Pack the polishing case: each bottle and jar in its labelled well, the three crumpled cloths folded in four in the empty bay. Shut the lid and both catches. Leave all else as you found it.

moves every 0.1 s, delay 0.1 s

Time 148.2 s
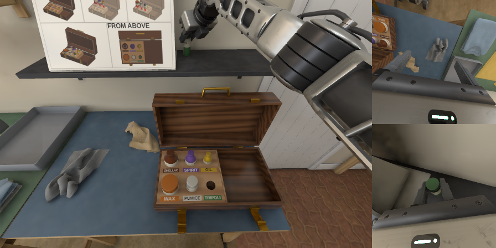C545 R496540407461565565585500552030e544520306 L401546293500600500400500498110e367523237 E500545

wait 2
R500498500500500500495
R500496499
R501493496
R504491492
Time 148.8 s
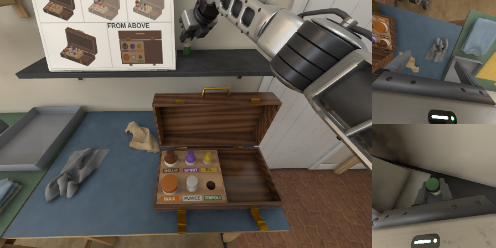C545 R496539407461565565585500552028e544520306 L401546293500600500400500498110e367523237 E500545

R509490486
R514492479500499500500
R518495471
R521497466500498500500
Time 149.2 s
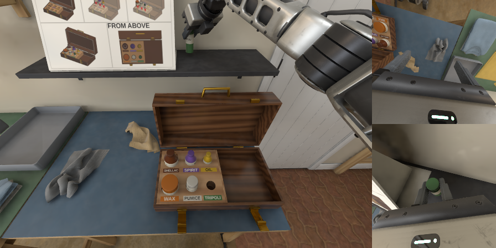C545 R499535401461565565585500552028e558521307 L401546293500600500400500498110e367524237 E500545

R522498464
R523498464499498500500
R523498464499498500500
R522498464499498500500
